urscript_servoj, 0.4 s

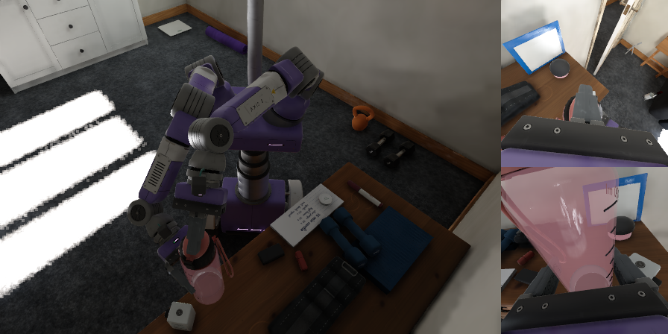R joints -17 70 -52 75 117 74 52, 684 -83 947, 58 75 -31, 80 -61 1, 85. L joints -23 55 15 52 -61 46 -135, 700 -82 1132, 75 -11 -65, -13 -99 1, 0. Torso joints 202. Camera 960 47 1691, -65 -4 -76, -6 100 0
servoj([-0.2982, 1.2189, -0.9006, 1.3076, 2.0432, 1.2844, 0.9032]) # right
rq_move(25) # right
servoj([-0.4044, 0.9676, 0.2623, 0.9049, -1.0682, 0.8002, -2.3581]) # left
rq_move(255) # left
set_torso([0.202])

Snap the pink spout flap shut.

servoj([-0.2964, 1.2207, -0.9007, 1.3019, 2.0422, 1.2838, 0.9082]) # right
rq_move(52) # right
servoj([-0.3999, 0.9811, 0.2575, 0.9184, -1.0667, 0.7935, -2.3491]) # left
rq_move(253) # left
